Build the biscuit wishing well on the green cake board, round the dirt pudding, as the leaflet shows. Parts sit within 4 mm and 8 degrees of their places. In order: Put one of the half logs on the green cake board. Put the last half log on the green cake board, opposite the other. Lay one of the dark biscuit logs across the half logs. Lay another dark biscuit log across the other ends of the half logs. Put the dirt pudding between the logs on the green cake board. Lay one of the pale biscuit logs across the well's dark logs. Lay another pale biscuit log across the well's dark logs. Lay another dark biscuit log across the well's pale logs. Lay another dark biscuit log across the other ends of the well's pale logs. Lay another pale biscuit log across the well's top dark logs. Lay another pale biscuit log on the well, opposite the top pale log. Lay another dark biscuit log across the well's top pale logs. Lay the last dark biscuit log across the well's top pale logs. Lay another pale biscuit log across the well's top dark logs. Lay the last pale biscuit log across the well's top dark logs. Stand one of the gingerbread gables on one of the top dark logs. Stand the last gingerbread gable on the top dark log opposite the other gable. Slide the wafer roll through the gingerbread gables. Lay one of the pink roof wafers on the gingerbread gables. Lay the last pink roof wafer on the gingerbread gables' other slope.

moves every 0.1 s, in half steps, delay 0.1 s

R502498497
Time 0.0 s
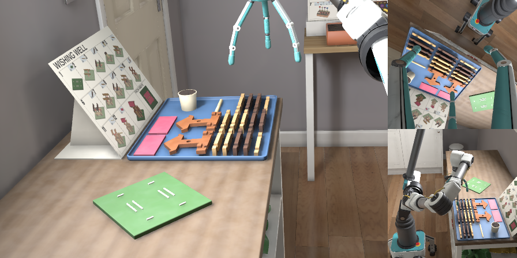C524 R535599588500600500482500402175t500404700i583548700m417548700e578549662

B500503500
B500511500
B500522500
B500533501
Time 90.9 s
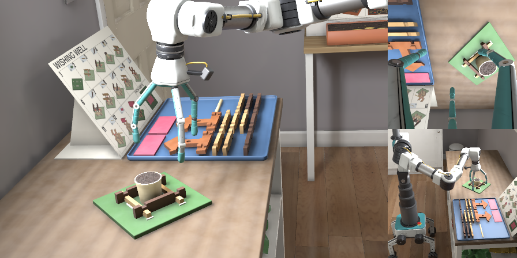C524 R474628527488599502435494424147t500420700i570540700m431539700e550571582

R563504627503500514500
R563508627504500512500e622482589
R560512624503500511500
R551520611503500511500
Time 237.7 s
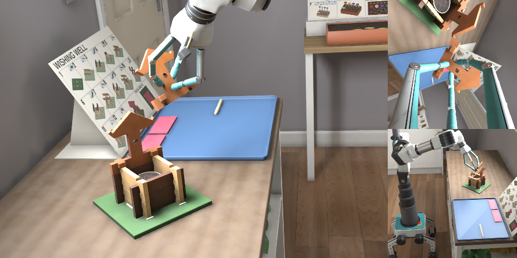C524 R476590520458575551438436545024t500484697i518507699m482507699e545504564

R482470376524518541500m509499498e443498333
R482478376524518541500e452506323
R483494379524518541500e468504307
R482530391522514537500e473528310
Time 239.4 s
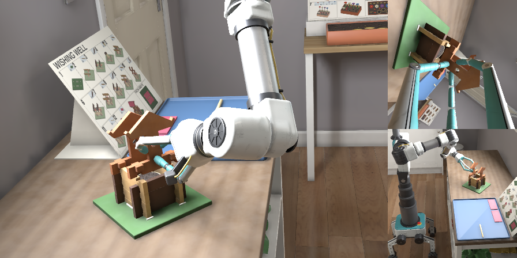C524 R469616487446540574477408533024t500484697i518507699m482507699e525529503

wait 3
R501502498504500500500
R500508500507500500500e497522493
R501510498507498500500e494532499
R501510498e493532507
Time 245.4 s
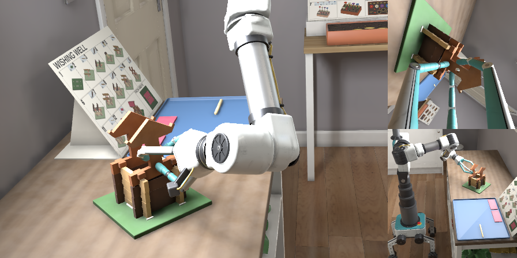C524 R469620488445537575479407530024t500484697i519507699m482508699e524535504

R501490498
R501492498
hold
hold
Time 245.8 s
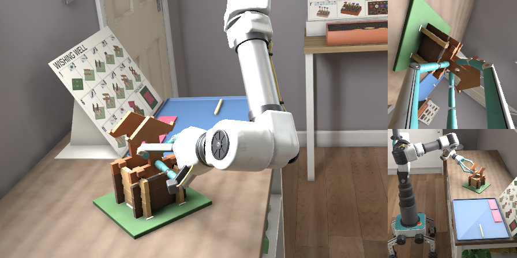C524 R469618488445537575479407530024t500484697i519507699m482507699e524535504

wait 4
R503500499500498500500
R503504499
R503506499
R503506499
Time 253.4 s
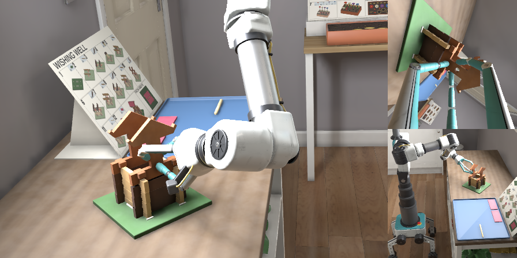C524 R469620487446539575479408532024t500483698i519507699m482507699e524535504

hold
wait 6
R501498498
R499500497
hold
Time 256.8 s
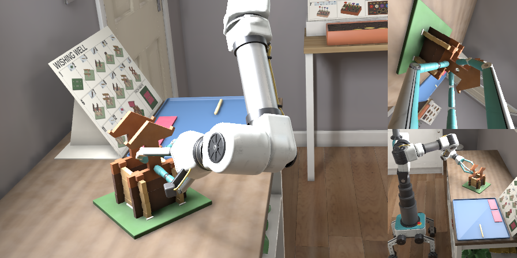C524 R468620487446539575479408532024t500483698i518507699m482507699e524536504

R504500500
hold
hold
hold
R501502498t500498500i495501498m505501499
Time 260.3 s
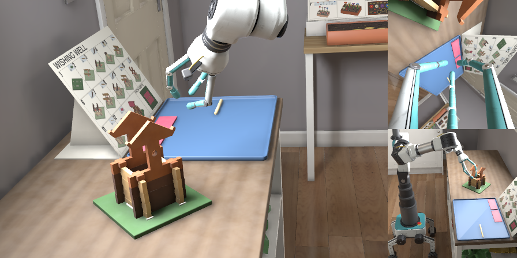C524 R485604533464574556467433567028t500479700i518510700m482510700e544509568

R520534632475506487500
R520536632476506485500e607572620
R519536634476506485500e610574605
R519536634476508485500
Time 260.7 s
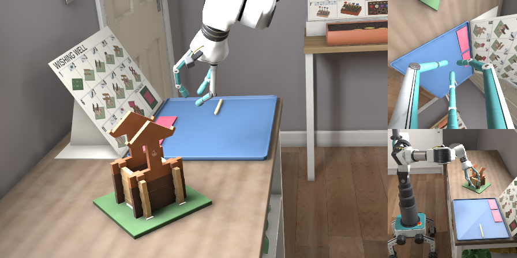C524 R489611555472585545464447577028t500479700i518510700m482510700e561520591

R521536635475506487500
R522534633475506487500
R522536633473506486500e590538548
R520536632473506486500e577526535
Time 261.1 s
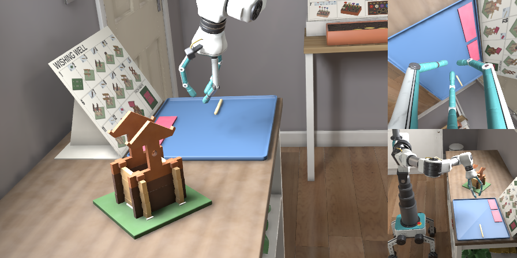C524 R492617574480592535463460584028t500479700i518510700m482510700e579530605

R519536634475506487500
R519538634475506487500
R521538635475506487500
R520540632475508487500
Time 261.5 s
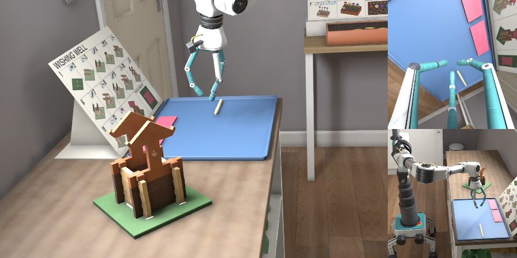C524 R496625598489598519464478591028t500479700i518510700m482510700e590535610

R520544627475506487500e494518501
R516548611480506487500e480514495
R514552588485504491500e470512491
R510544556491502495500e474516493
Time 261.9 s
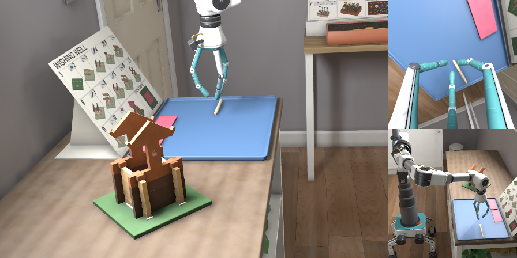C524 R499633618498600505466495594028t500479700i518510700m482510700e591538611

R507534530497502498500
hold
R502508501
hold
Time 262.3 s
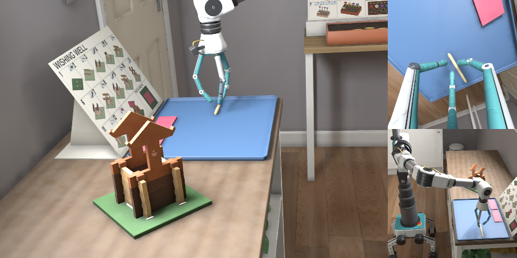C524 R501640626500600500467500594028t500479700i518510700m482510700e588540610

hold
R502496497500500500500
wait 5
R503506499
R503516499
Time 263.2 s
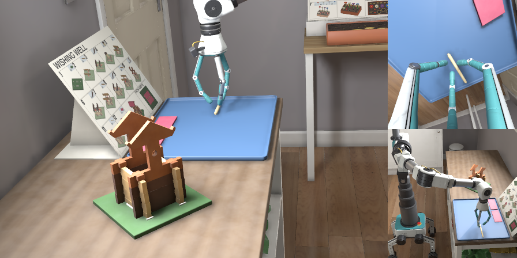C524 R500640626500600500467500594028t500479700i518510700m482510700e588540610

R503528499
R501534498
R502530497499498502500
R502520497
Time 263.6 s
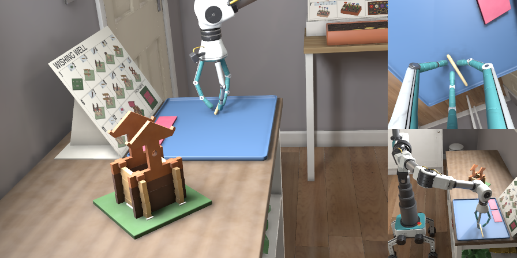C524 R500645626500600500467500594028t500479700i518510700m482510700e587541610

hold
R504502498500500500500
hold
R501498498t500504500i497499500m503499500
Rt500506500i495498500m505498500
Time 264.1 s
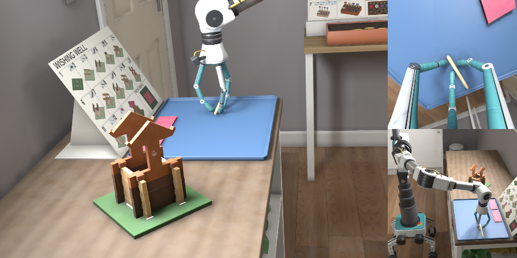C524 R501647626500600500466500594028t500479700i518510700m482510700e586542609

Rt500506500m505498500
Rt500506500i495497500m505497500
Ri496497500m505497500
Rt500504499i496497499m504497499
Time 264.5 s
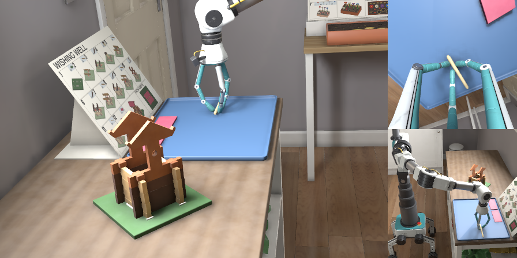C524 R500647626500600500467500594015t500487700i513508700m488507700e586542609

hold
Rt500504498i495497498m504498498
Rt500503499m503499499
hold
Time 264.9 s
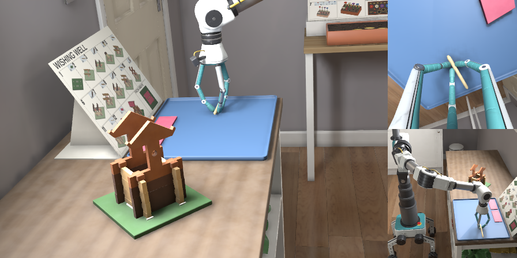C524 R500647626500600500467500594010t500489699i512507700m490505699e586542609

hold
R503484495
R501470487
R500450465500496500500
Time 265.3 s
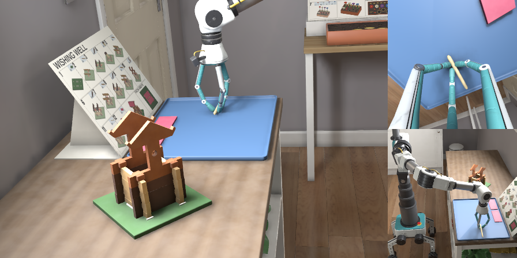C524 R501647626500600500467500594010t500490699i512507700m491504699e586542609

R497438440500492500500e506478501
R494434410500486500500e509474501
R492438387500484500500e498476499
R492444371500482500500e494476494
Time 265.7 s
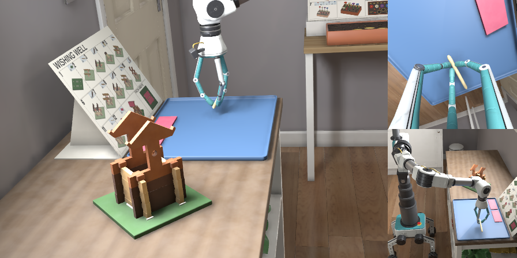C524 R500639618500600500463500593010t500490699i511507700m491504699e589539610

R491448365501482498500
R492452364501482498500
R490452363501482498500
R490452363500480500500
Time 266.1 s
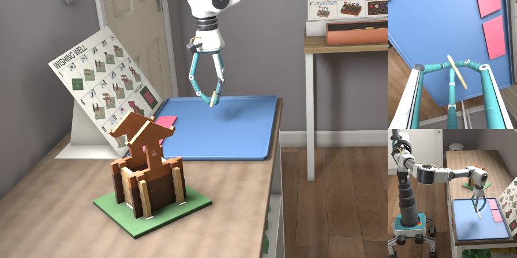C524 R498630597500600501454500589010t500490699i511507700m491504699e587535609

R489452364500480500500e457474478
R491452365500480500500i496496499m503501500e455466475
R492454364500482500500
R492454364500482500500
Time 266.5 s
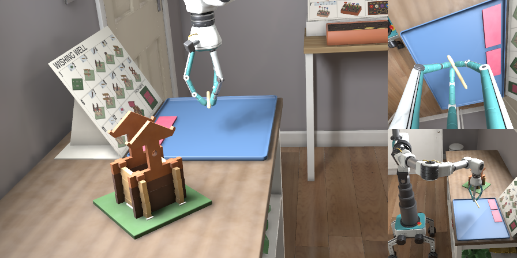C524 R496623575500600501444499583010t500490699i512507700m491504699e580531606

R492454364500482500500i495497498m502499499
R492452364498482499500e442470460
R492454364498480499500e439466453
R492452364500480500500e438464448
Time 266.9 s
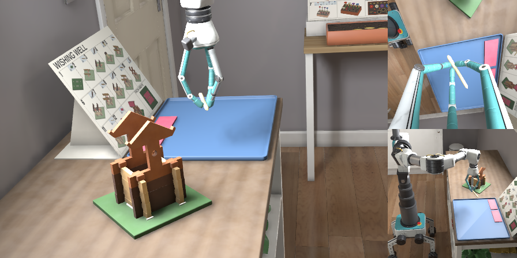C524 R494616553500600502436499577009t500490699i512507700m491504699e571525600

R492454364500480500500e437466442
R492452364500482500500e435468437
R492454364498482499500e437468434
R492454364497482501500e440470430
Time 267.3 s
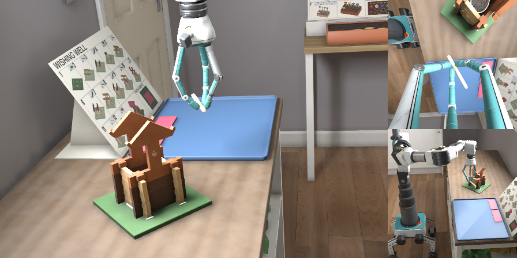C524 R493608531500600502428498569009t500490699i512507700m491504699e560519590

R492454364499480502500e441470424
R492454364499480502500e442470418
R489452364500482500500
R489452364500482500500
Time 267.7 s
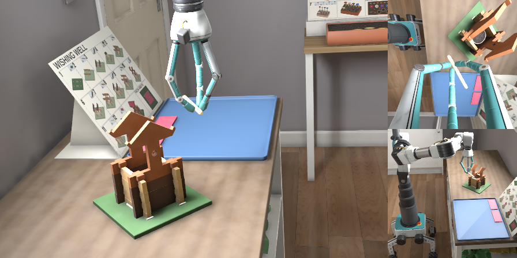C524 R491601509499600502421498561009t500490699i512507700m491504699e549513577

R492454364500482500500
R492456364499480502500
R492460364499480502500e457484398
R487482368499480502500e455494393
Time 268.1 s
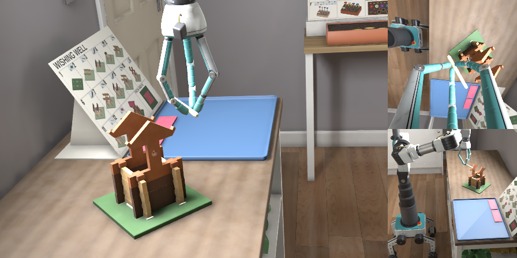C524 R489594487499600502415498552009t500490699i512507700m491504699e540509561

R484514380500482500500e457510401
R483562417500486500500e462534432
R482598456
R486612492
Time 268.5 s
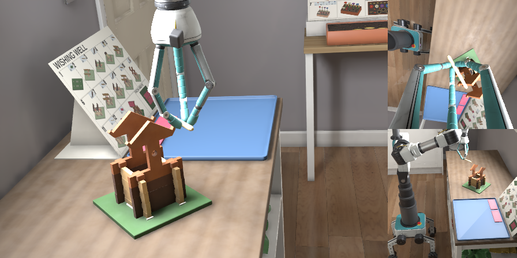C524 R486594467499600502410498543009t500490699i512507700m491504699e533510544

R489604507
R494578510
R496552507
R498528503
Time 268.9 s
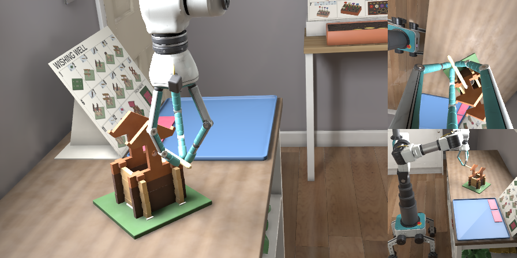C524 R484612467499600502409499542009t500490699i512507700m491504699e530519543

hold
hold
hold
R504498498
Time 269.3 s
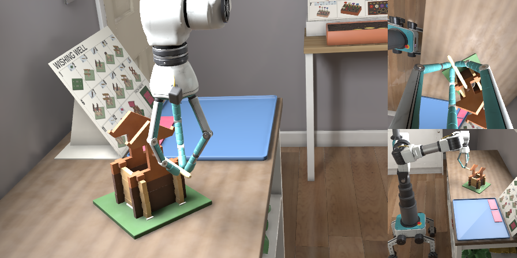C524 R483616467499600501409498542009t500490699i512507700m491504699e529521544

hold
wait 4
R501496498500498500500
R497494501501496498500
R495494504501494498500
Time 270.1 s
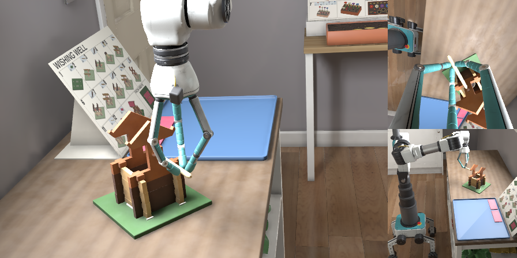C524 R483615467499600501409498541009t500490699i512507700m491504699e529521544

R492494509
R490496513502496501500
R488496516
R484498523
